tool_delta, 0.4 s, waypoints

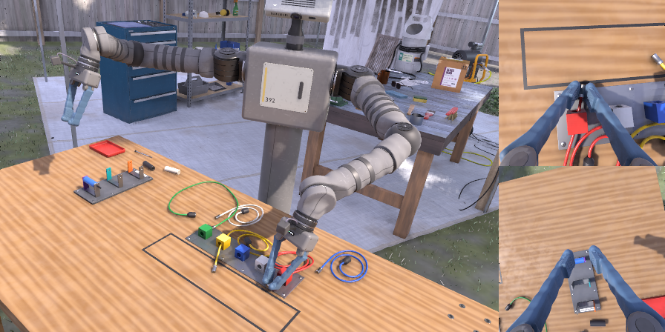R -515 447 1144, -27 91 -32, -76 0 64, 26. L 116 692 754, -37 88 -29, -63 0 78, 8. Camera 712, 4 44 90, 100 -9 0

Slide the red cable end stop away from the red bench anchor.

R500500500 L543501522503500496492
